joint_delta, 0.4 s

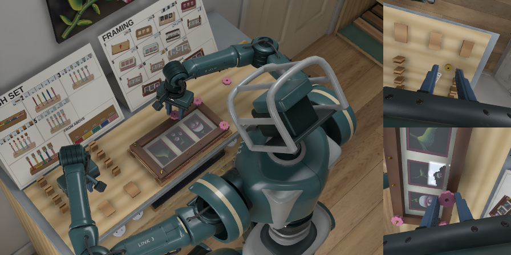R joints 83 14 -82 89 -97 97 -38, 454 -3 96, 0 -1 -100, 92 38 0, 31. L joints 92 80 -86 108 -88 94 -151, 398 402 130, 0 0 -100, 0 100 0, 35. Torso joints 385. Base. Camera -326 693 1588, 39 -39 -83, -67 -74 3

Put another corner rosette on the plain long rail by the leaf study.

R513320488310490483492488 L500500500500500500500500 B500500500
